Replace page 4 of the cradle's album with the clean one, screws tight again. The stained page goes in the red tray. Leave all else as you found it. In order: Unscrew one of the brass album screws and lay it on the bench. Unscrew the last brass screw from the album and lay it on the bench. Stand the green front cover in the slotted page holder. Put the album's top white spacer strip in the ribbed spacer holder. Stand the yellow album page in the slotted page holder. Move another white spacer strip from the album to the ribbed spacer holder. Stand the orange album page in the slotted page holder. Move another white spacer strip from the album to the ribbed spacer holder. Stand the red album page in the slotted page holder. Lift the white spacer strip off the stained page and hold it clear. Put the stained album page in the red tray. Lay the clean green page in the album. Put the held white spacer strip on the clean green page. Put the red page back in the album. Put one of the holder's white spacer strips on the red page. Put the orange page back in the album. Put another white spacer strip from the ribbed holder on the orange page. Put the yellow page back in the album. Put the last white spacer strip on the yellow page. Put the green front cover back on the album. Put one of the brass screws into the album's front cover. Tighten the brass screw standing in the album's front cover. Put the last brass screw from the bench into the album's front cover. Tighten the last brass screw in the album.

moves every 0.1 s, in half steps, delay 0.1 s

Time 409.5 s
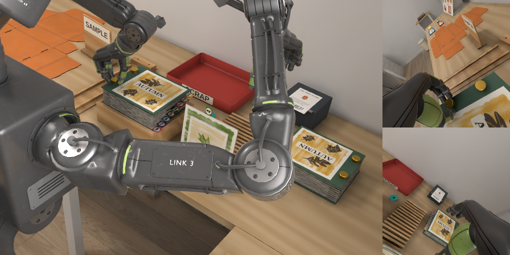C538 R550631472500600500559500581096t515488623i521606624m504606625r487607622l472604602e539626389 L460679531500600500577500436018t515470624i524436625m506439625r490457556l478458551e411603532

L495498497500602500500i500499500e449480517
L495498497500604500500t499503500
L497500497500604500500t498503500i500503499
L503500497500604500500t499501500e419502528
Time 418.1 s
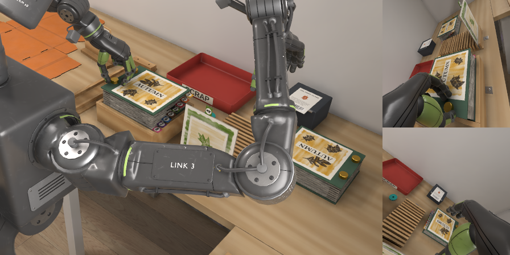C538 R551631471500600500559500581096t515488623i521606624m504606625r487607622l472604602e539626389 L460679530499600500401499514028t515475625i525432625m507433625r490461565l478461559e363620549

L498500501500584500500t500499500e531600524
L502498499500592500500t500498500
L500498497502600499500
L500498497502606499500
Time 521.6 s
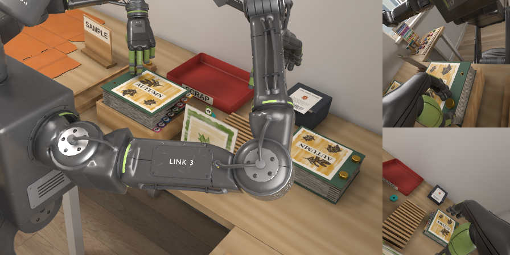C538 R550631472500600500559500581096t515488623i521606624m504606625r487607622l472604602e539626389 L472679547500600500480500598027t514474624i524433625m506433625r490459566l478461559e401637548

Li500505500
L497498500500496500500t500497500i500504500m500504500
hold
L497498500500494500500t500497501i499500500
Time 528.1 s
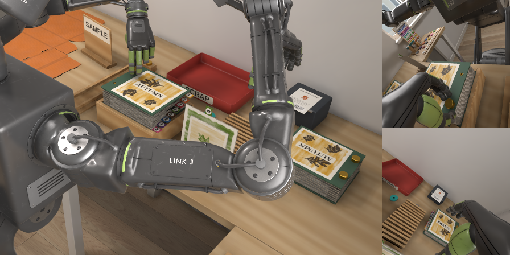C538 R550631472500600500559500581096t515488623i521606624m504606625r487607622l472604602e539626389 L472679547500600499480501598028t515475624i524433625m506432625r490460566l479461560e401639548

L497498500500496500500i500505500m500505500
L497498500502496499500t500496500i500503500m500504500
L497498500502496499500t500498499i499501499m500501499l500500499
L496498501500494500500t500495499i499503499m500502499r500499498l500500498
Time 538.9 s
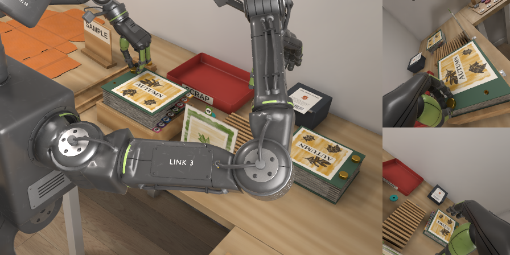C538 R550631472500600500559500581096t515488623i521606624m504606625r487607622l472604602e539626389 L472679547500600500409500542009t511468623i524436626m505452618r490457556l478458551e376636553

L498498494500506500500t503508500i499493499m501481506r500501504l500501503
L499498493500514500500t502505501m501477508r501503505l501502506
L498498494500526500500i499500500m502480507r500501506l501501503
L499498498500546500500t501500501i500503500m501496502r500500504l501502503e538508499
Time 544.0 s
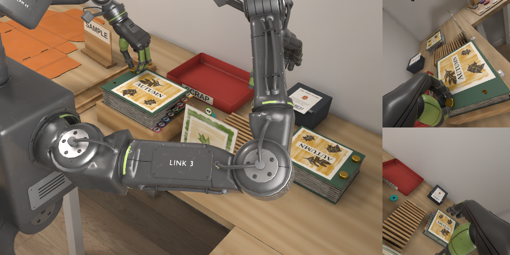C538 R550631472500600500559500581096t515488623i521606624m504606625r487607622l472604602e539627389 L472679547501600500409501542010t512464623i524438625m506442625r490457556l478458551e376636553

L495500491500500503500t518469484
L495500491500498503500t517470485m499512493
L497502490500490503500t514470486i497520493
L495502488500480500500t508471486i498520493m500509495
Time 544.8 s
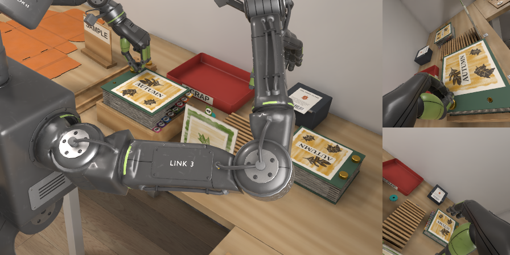C538 R551631472500600500559500581096t515488623i521606624m504606625r487607622l472604602e539627389 L473679547501600500402501519000t530442615i523440625m505454619r490457556l478458551e373633552

L491502489498484501500t489494497i498516494m500502500e496486498
Lt489493497
Lt490492497i498517494
L496498498500500500500
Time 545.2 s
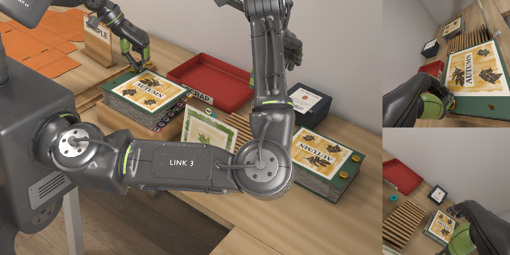C538 R550631472500600500559500581096t515488623i521606624m504606625r487607622l472604602e539627389 L472679547501600500401501511000t529444616i523439625m505454619r490457556l478458551e372631552

hold
Lt490491495m500503499
L496498498m500503499
hold
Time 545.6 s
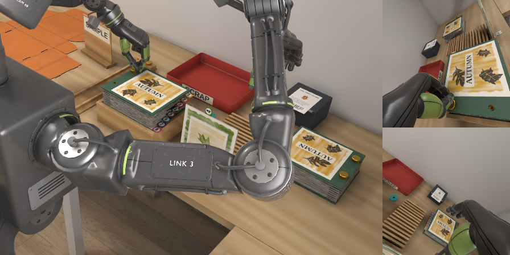C538 R550631472500600500559500581096t515488623i521606624m504606625r487607622l472604602e539627389 L472679547501600500401501511000t529443617i523439626m505455620r490457556l478458551e372631552

Lt495493495i498517494
L496496498t495498497i498513495m500499500r500500501l500500501
L496492498t492514504i500503499m501488504r500502504l501501503
L493490495501504502500t490530507i501493501m501481505r500503508l501502507
L491492492500508503500t490531507i502490501m501480505r500502505l500502504
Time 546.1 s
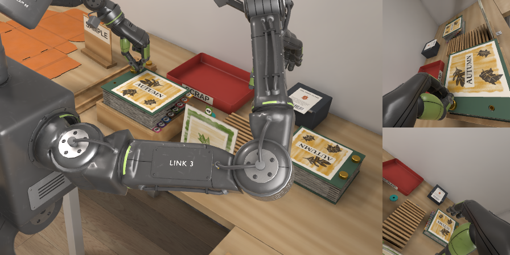C538 R550631472500600500559500581096t515488623i521606624m504606625r487607622l472604602e539627389 L472678547501600500401501511000t526449618i522440626m505450621r490458558l478459553e372631552

Lt492521504i501489501m501482504l500501502
L496500501i501495500m501486503r500500502l500500502
Li500500499m500495501
L497500500m500501499r500500502
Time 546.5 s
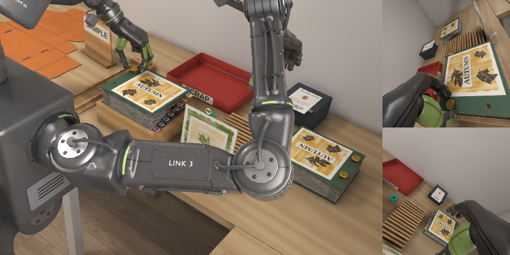C538 R550631472500600500559500581096t515488623i521606624m504606625r487607622l472604602e539627390 L471678547500600500401500514032t516476623i523430626m507428626r490460564l478461558e372631552

Lm500504499r500500502l500500502
L497502500t500499501
L497504500i501501500
L497506500
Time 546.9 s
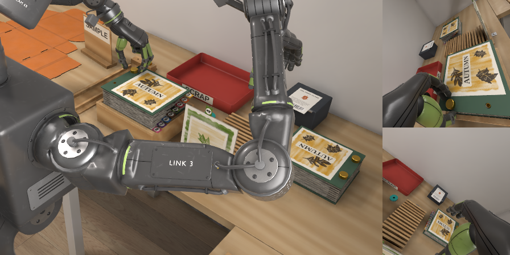C538 R550631472500600500559500581096t515488623i521606624m504606625r487607622l472604602e539627389 L471678546500600500401500514030t515476624i523431626m506432625r490460566l478461559e372631552

L499504498l501500500
hold
hold
L497498500
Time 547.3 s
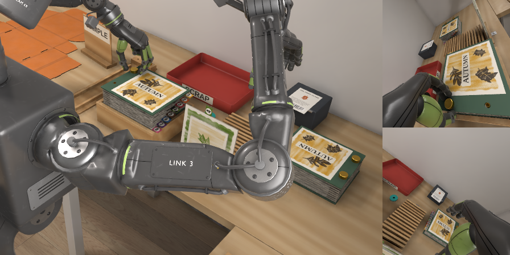C538 R550631472500600500559500581096t515488623i521606624m504606625r487607622l472604602e539627389 L471679546500600500401500514029t515475624i524432626m506432625r490460566l479461559e372632552

hold
hold
L496498501
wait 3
L499498498t500492500i500506500m500508500
L500500497t500489500m500510500
Lt500495500i499507500m500505500
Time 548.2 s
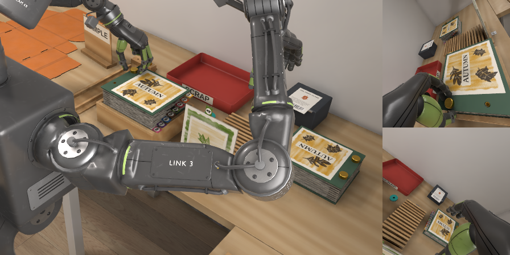C538 R550631472500600500559500581096t515488623i521606624m504606625r487607622l472604602e539627389 L471679546500600500401500514022t515472625i524435626m507436625r490460566l479461559e372632552

Lt500495500i499506500m500499500
Lt500490497i499505499m499505498r500500499l500500499
Lt502480492i499509496m499511495r500500497l500500497
Lt503472488i498513494m499515494
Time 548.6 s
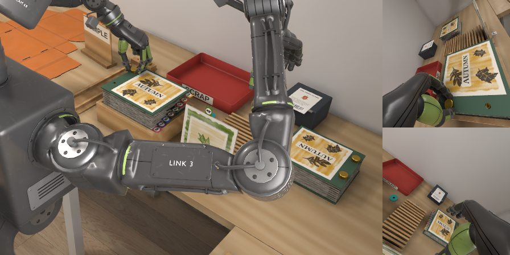C538 R550631472500600500559500581096t515488623i521606624m504606625r487607622l472604602e539627389 L472679546500600500401500514015t515468625i524439626m506438625r490460565l479461559e372632552

Lt502480492i498509496m500510496r500500497
Lt502482493m500508496r500500497l501499498
Ll501499498
L497500500500496500500r500500497l501499498
L497500500500488500500r500500497l500500498
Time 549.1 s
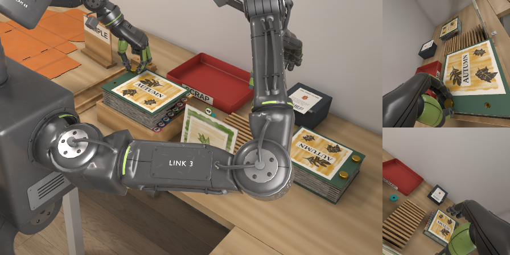C538 R550631472500600500559500581096t515488623i521606624m504606625r487607622l472604602e539627389 L472679546500600500401500514013t515467624i523439625m506439625r490460561l479460555e372632552

L499500498500478500500t502481493m500509497l500500498
L499500498500472500500t502482494r500499497l500500498
L499500498500470500500t503481493l500499498
L499500498500468500500t504478492i499510497m499511496e502478496
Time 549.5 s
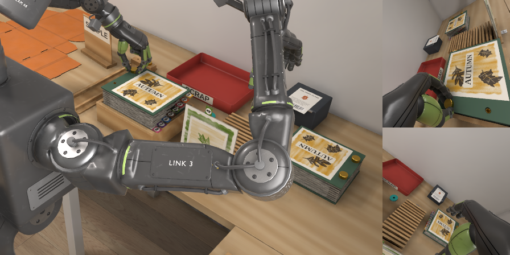C538 R550631472500600500559500581096t515488623i521606624m504606625r487607622l472604602e539627389 L472679546500600500400500497013t514467624i523439625m506438625r490459558l479459552e372629552

L499500498500468500500t504475490i498512496m499513494r499499499
L497500497500466500500t504474489
L499500498500466500500r500498499
L499500498500468500500
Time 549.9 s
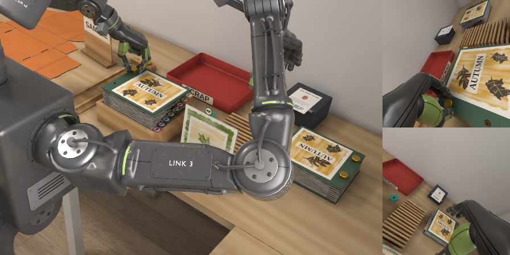C538 R550631472500600500559500581096t515488623i521606624m504606625r487607622l472604602e539627390 L472679546500600500405500470012t514466623i524440625m505439625r490458556l478459551e373625551

L499500498500468500500
L499500498500470500500
L497500500500482500500
hold
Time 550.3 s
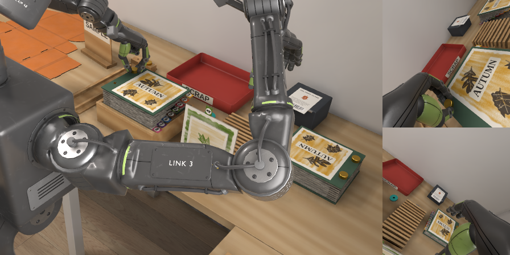C538 R550631472500600500559500581096t515488623i521606624m504606625r487607622l472604602e539627390 L472679546500600500412500453012t514466623i524440625m505439625r490457556l478459551e375624551

hold
L497500500501482502500t505476491m500512495r499500500
L497500500498460501500t505478492i498510496m500511495e527484495
L499500498498432501500t504480493i498510497m500510496
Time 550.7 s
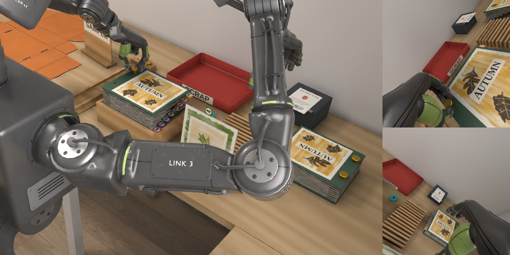C538 R550631472500600500559500581096t515488623i521606624m504606625r487607622l472604602e539627390 L472679546500600500420500440012t514466624i524440625m505439625r490457556l478459551e377622550

L499500498498406501500t504481493i498509497
L497498500500394500500t503482493m500509496e591474478
L497498500500392500500t503482494i499509497
L497498500500392503500t503483494m500508497e599492469
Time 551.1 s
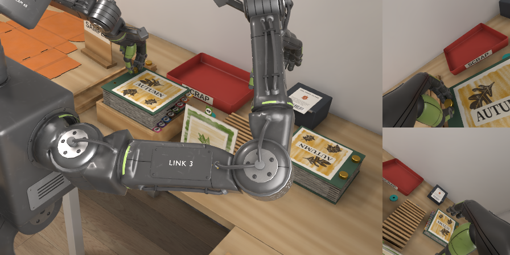C538 R551631472500600500559500581096t515488623i521606624m504606625r487607622l472604602e539627390 L472679546500600500470500405013t515467624i523439625m505439625r490457556l478459551e394618546

L497498500498390501500t502485495i499507497m501507497e596488462
L497498500500390500500t502486496i498506498m501506498e589488457
L496498498500392500500t502487496e579488454
L496498498498394501500t502485495e574484448
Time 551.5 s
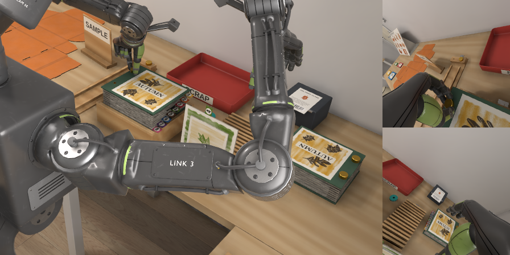C538 R550631472500600500559500581096t515488623i521606624m504606625r487607622l472604602e539627390 L472679546500600500548500412013t515467624i524439625m506439625r490457556l478459551e412615538

L497498500498400501500t502484494i498508497m499507497l500500499e565492453
L499498498500436500500t502483494i498509497m499508497
hold
Lt501486496i499508498m500507498
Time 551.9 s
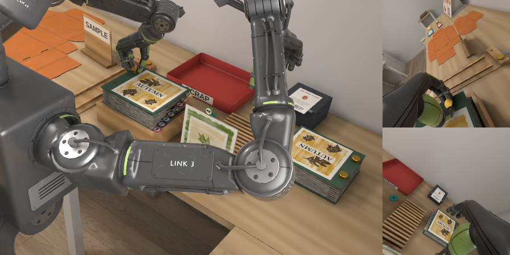C538 R550631472500600500559500581096t515488623i521606624m504606625r487607622l472604602e539626390 L472679546500600500588500453013t516466624i524439625m506439625r490457556l478459551e421615532

Lt501489497i499506498m500505498
Lt500491497i499505498m500504498
L497498500500502500500t500497499i499502499m500501499
L496498498500506500500t500501500i500499500m500499500
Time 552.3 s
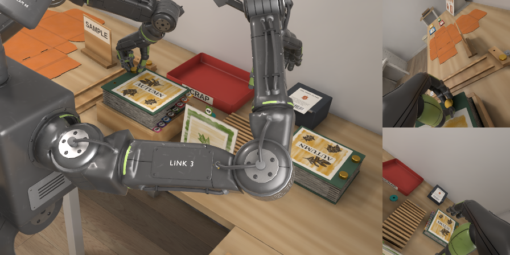C538 R550631472500600500559500581096t515488623i521606624m504606625r487607622l472604602e539627390 L472679546500600500588500452015t516468624i524438625m506439625r490457556l478459551e421614532

L496498498500520500500t500503500i500497500m500497500
L497498500500538497500t500504500i500495500m500495500e484480503
L497498500500566497500t499506500i500495500m500493500r500501502l501502502
L496498501500590500500m500496500r500502506l501502505
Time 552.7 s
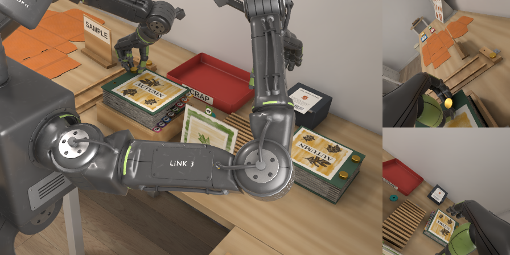C538 R550631472500600500559500581096t515488623i521606624m504606625r487607622l472604602e539627390 L472679546500600500564500423025t516473624i524433625m506433625r490458557l478460552e416611533

L494498500500602500500r500501505l500501504
L497498500502602499500t499501500r500501503l500501506e430478525
L499498498502602499500i500501500r500500502
L497498500500602500500r500500502l501500504
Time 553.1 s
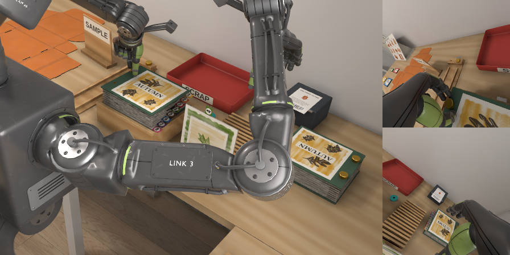C538 R550631472500600500559500581096t515488623i521606624m504606625r487607622l472604602e539627390 L472679546500600500503500400028t515475624i524432625m506432625r490459562l478461558e401607539

L497498500500604500500r500500502l501500502e408508533
L496500501500604500500r500500502
L494498500500602500500r500500502e413526526
L496498501499598498500
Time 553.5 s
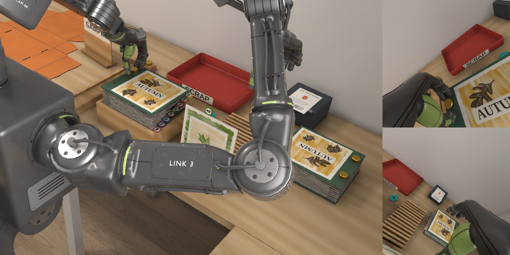C538 R550631472500600500559500581096t515488623i521606624m504606625r487607622l472604602e539627390 L472679546499600500432499426028t515475624i524432625m506432625r490459564l479461559e382610546

L497498503499588498500
L497498503499578498500r500501501e459530513
L498498501499574498500
L498498501502574499500
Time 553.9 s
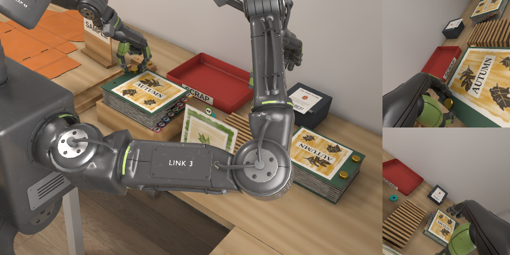C538 R550631472500600500559500581096t515488623i521606624m504606625r487607622l472604602e539627389 L472679546499600500401499485028t515475624i524432625m506432625r490460566l479461560e373617549

L498498501502574499500e495574519
L497498503502578499500e512596521
L495500504500588500500e534592516
L497500503500598500500
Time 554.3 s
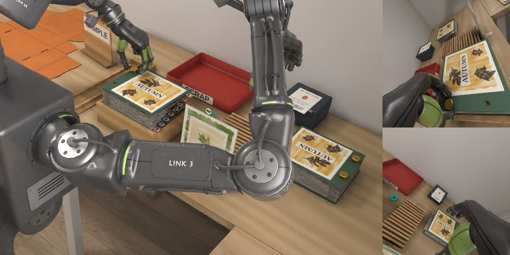C538 R550631472500600500559500581096t515488623i521606624m504606625r487607622l472604602e539626389 L471679547499600500410499544028t515475624i524432625m506432625r490460566l479461560e375634553

L500498500502602499500
L500498497502604499500
L500498497502606499500e607500481
L499498498502594499500
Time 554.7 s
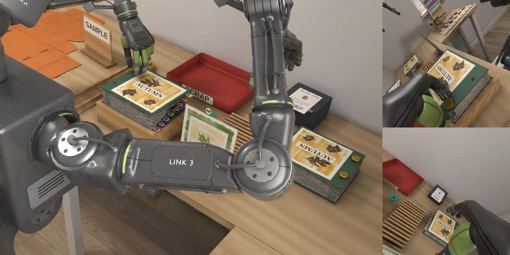C538 R550631472500600500559500581096t515488623i521606624m504606625r487607622l472604602e539626389 L472679547500600500465501594028t515475624i524432625m506432625r490460566l479461560e393639551

L499496498502554499500
L497498500501518502500e521488490
hold
hold
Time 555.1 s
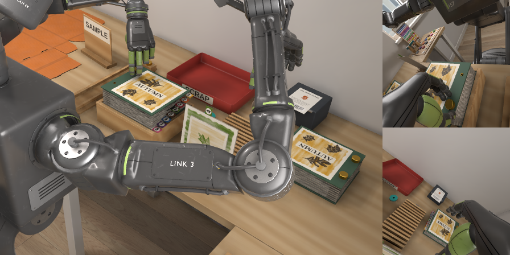C538 R550631472500600500559500581096t515488623i521606624m504606625r487607622l472604602e539627390 L472679547500600500480500598028t515475624i524432625m506432625r490460566l479461560e401638548

hold
hold
hold
hold
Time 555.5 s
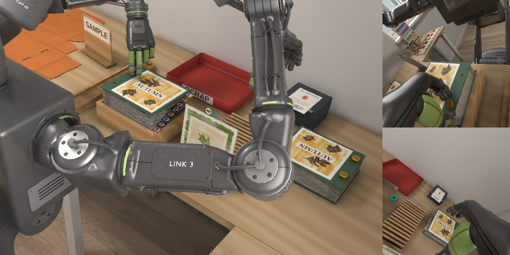C538 R550631472500600500559500581096t515488623i521606624m504606625r487607622l472604602e539627390 L472679547500600500480500598028t515475624i524432625m506432625r490460566l479461560e401637548

hold
Lt500496500i500505500m501504500
L500498500500498500500
L500498500500496500500t500496500i500505500m500504500
L497498500500496500500t500496500i500505500m500505500
L496498498502496499500
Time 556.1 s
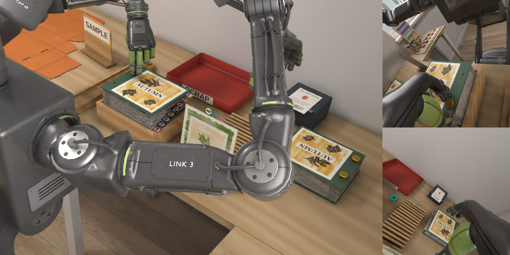C538 R550631472500600500559500581096t515488623i521606624m504606625r487607622l472604602e539627390 L472679547500600500478500597018t515470624i524437626m506437625r490460566l479461560e401637548

L497498500502494499500t500497500i500501500
L496498501500482500500t500497499i499503499m500500499
L496500501500464500500t501493498i499505498m500502498r500500498l500499498
L496500501500434500500t501491497i499507498m499504498r500500497l501500497
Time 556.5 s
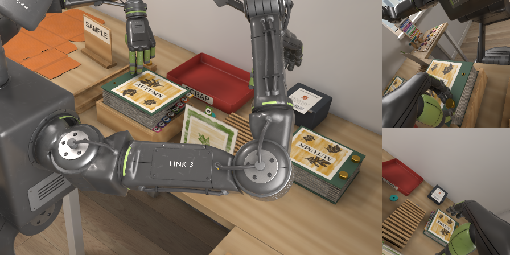C538 R551631472500600500559500581096t515488623i521606624m504606625r487607622l472604602e539627390 L472679547500600501464499593015t514468624i524438626m507439625r490460565l479461559e396638550

L496498501499410498500i499506498l501500497
L494498500499398498500t502490497i498507498m500505499r500500497l501499497e407484513
L496498498499398498500t503489497i498508498r500500497l501499497
L497498497499406498500t503488496i498509497m500506498e438454497
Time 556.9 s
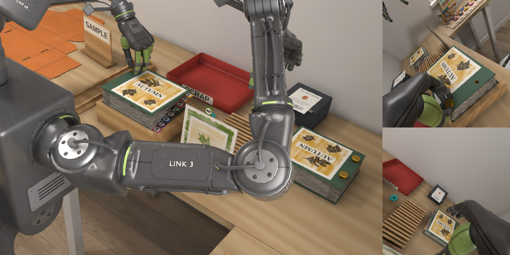C538 R550631472500600500559500581096t515488623i521606624m504606625r487607622l472604602e539626389 L472679547499600500417499555014t514467623i524439625m506440625r490460562l479460556e378635553

L497500497500416500500t503487496r500499497l500500498
L497498497500420500500l500500498e475446489
L497498497500422500500t504487496r500499497l500500498
L497498497499422498500e507446486
